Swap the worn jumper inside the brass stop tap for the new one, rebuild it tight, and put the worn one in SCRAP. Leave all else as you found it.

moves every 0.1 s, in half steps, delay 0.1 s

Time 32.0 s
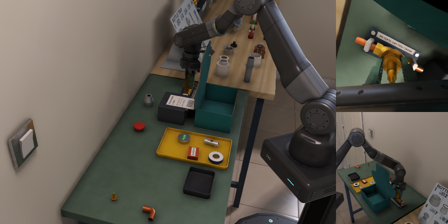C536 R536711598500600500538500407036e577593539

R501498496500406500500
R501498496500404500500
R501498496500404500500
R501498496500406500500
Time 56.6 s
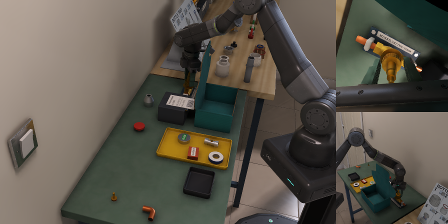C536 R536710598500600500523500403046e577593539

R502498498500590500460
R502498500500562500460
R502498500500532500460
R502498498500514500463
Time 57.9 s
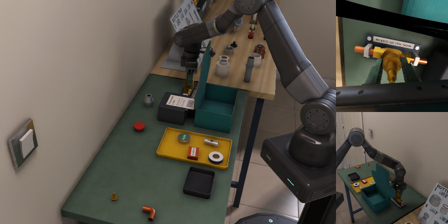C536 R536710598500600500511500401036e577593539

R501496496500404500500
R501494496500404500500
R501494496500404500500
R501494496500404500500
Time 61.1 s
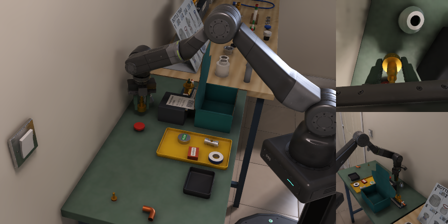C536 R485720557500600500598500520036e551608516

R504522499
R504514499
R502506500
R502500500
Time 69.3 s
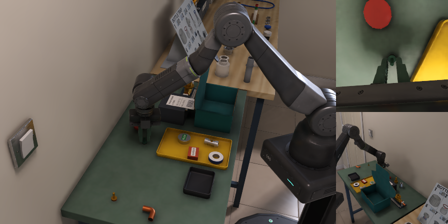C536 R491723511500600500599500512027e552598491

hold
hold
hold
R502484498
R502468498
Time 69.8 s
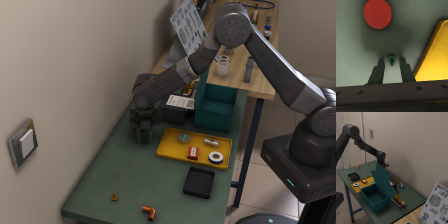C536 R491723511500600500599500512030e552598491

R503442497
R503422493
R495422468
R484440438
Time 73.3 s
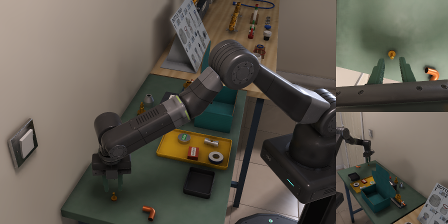C536 R470717442500600500599500512030e549610454

R502524500500500500470
R502514500
R502508500
hold
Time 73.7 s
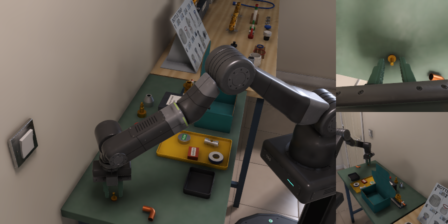C536 R470723442500600500599500512030e548614453

hold
hold
hold
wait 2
R502484502
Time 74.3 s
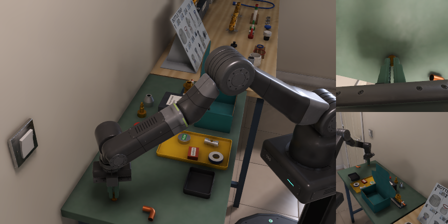C536 R470723442500600500599500512006e547614453

R502464502
R502436500
R503414503
R511408522
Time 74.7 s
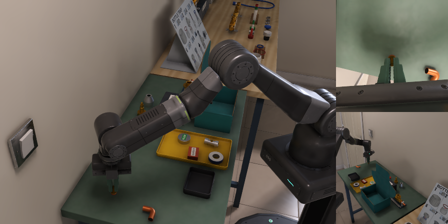C536 R470713442500600500599500512006e550610454

R521418547
R533446573
R539474592
R543488599
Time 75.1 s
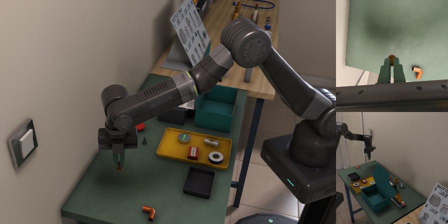C536 R475699454500600500599500512006e556598461

R543490599
R545490599
R545488601
R545488599
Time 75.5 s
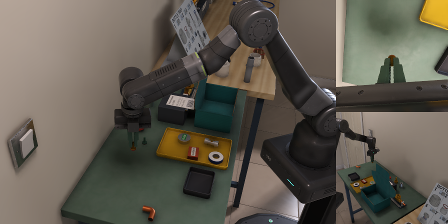C536 R484697476500600499599500512006e562589472

R545488599
R543490599
R543490599
R545488599
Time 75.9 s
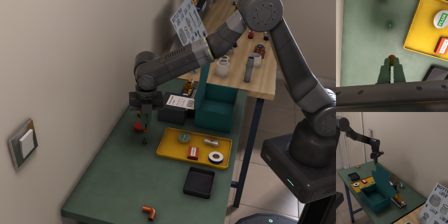C536 R494695498500600499599500512006e567583483

R545488599
R542488597
R544490597
R545488599
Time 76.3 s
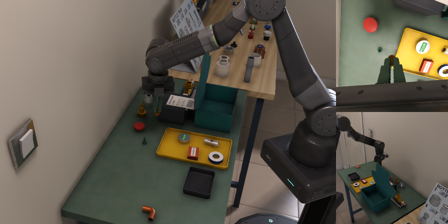C536 R503693520500600499599500512006e572579493

R545488599
R544488597
R544488597
R545488599
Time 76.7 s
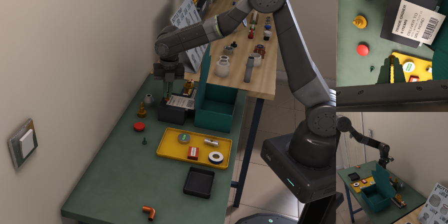C536 R512691542500600499599500512006e577578503

R544488597
R544490597
R544490597
R543488599
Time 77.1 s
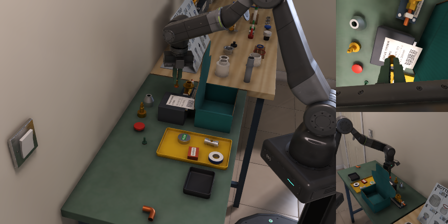C536 R521689563500600499599500512006e580578513

R543488599
R544488597
R544492595
R540514587
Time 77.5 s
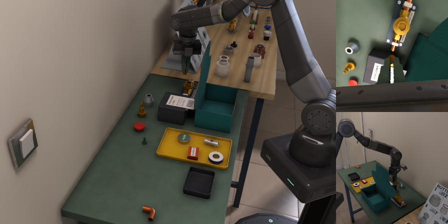C536 R530686585500600499599500512006e583580524

R533538575
R520564543
R507574515
R502562500
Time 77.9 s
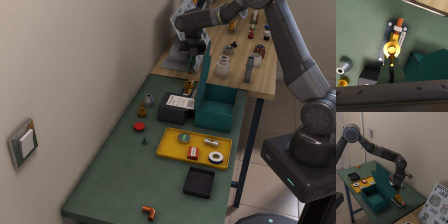C536 R536697599500600499599500512006e582587535

R502538498
R502516498
hold
hold
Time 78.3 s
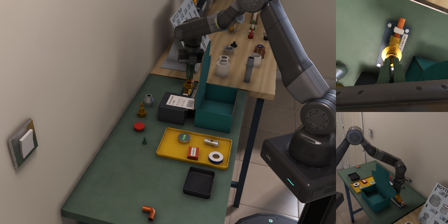C536 R536704599500600500599500512006e579590537

hold
hold
R501498496
hold
R501498496
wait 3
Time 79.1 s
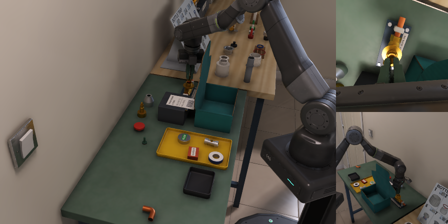C536 R536704598500600500599500512006e579590537

R502502498
R502506498
R502510500
R502510500
R502510498
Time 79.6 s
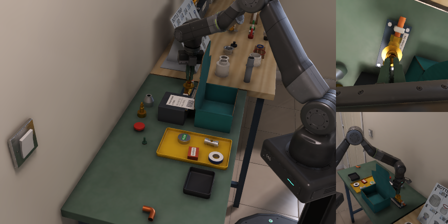C536 R536705598500600500599500512006e579591537

R502510498
R500510498
R502508500
R502502500
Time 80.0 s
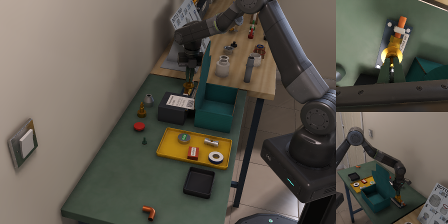C536 R536708598500600500599500512006e578592538

hold
hold
R502500500500500500525
hold
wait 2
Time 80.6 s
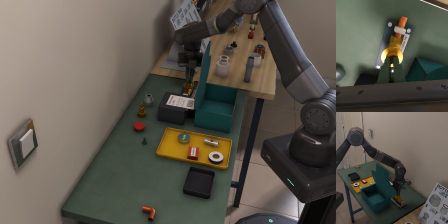C536 R536708598500600499599500512007e578592538

hold
R502498498
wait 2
R502482498
R499466496500500500525
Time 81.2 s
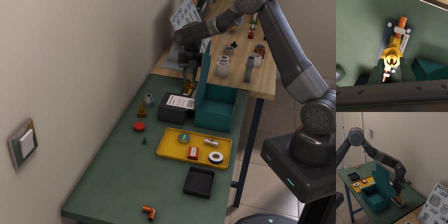C536 R536708598500600500599500512031e578592538

R484446483
R464440467
R439460448502496502500
R422490435
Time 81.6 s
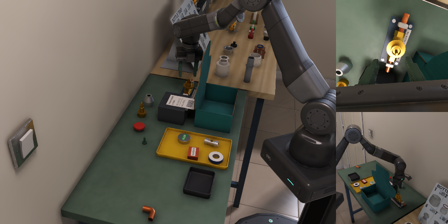C536 R532698595500600500599500512056e579588534

R416504428500496500500
R416506428498496500500
R416506428500496500500
R416506428500496500500
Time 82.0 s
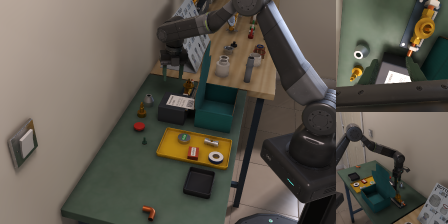C536 R514698580500600500599500515056e571590526

R416506428500496500500
R419508430498496500500
R424518435498496502500
R436528443500496502500
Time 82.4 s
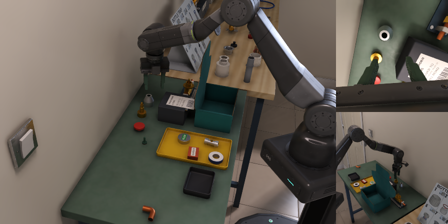C536 R495700565501600500598499518056e561596518

R461534464
R484530485
R499518496
hold
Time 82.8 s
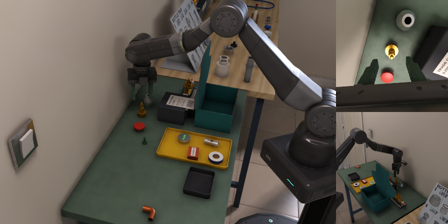C536 R485707557500600500598500520056e554602515

hold
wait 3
R502498502
hold
hold
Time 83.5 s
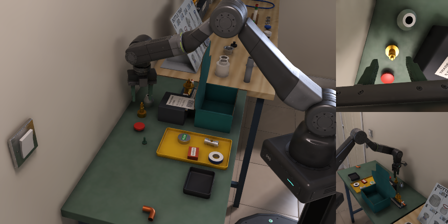C536 R485708557500600500598500520056e554602515

hold
R504508499
R503522497
R503542497
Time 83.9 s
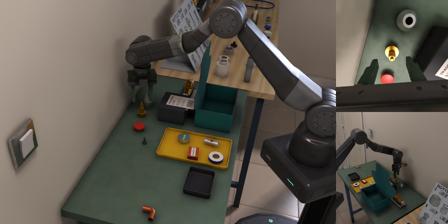C536 R486709557500600500598500520056e554603515

R502556498
R502556500
R502544500
R504532499
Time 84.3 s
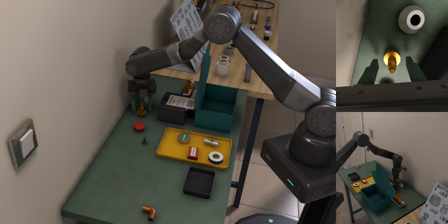C536 R485721557500600500598500520056e550608516

R504524499500500500460
R502516500500500500460
R502508498500500500460
hold
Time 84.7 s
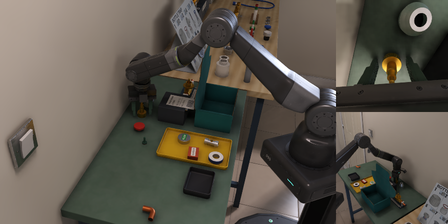C536 R486726557500600500598500520052e549611517

R502498500500500502460
hold
hold
hold
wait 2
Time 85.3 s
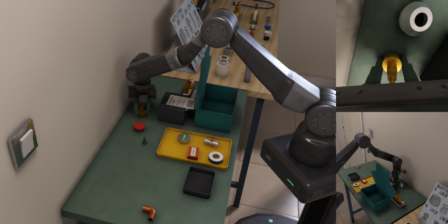C536 R486726556500600500598500520036e548611517

R502482500
R502464500
R503434497
R506412499
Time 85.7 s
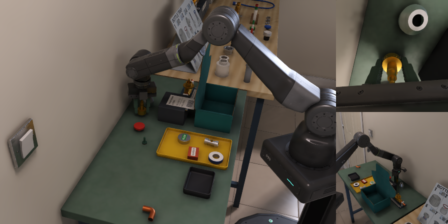C536 R486721557500600500598500520036e550609516

R512398506
R522402518
R547430537
R570462556
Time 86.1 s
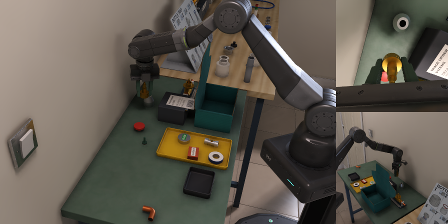C536 R489701559499600500598501520036e557599515

R583480568
R585486567
R587490567
R587490567
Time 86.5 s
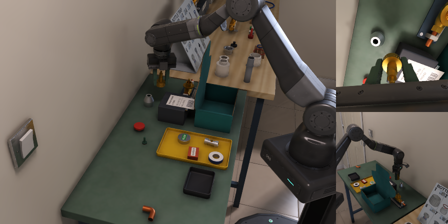C536 R506697574499600500598501520036e567592521

R585490569
R583490568
R585494567
R582500564
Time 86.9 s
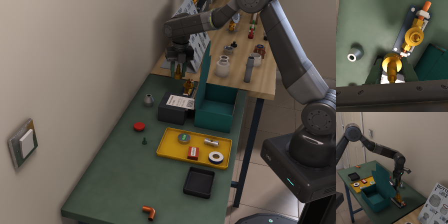C536 R524696589499600500598501520036e576588529

R562528548
R537552529
R515552511
R504536501
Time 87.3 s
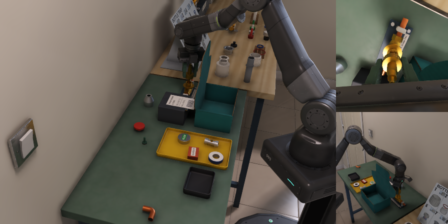C536 R536703598500600500598500520036e580589536

R502516498
hold
R502498498
hold
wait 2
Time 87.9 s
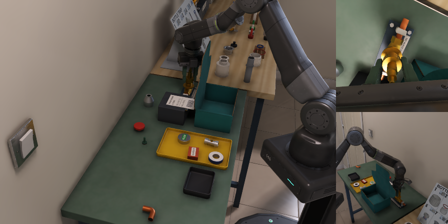C536 R536707598500600500598500520036e578591538

hold
R500498498
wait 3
R502500498
R502504498
R502508498
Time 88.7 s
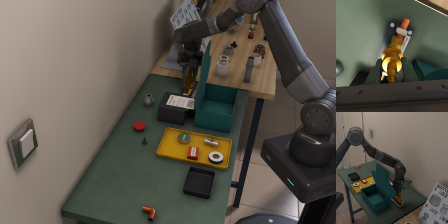C536 R536707598500600500598500520036e578592538

R502508498
R502508500
R502508500
R502508500
